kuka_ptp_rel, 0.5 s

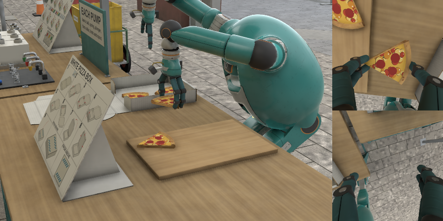R joints 146 88 -86 115 -71 112 -30, 438 -307 171, -1 -28 -96, -6 -96 28, 126, tips 0 -75 145, 12 73 147, -12 74 147. L joints 121 90 -71 104 -75 98 -31, 506 321 99, 1 0 -100, 27 -96 0, 86, tips 0 55 145, 12 -48 146, -12 -48 147. Torso joints 304. Base. Camera 907 1736 647, -24 -90 -37, -96 26 0

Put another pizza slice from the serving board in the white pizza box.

R: GRIP(125.8)
L: PTP_REL {A1 1.73, A2 -10.57, A3 1.29, A4 2.61, A5 -0.14, A6 0.08, A7 -14.44}
L: GRIP(70.3)
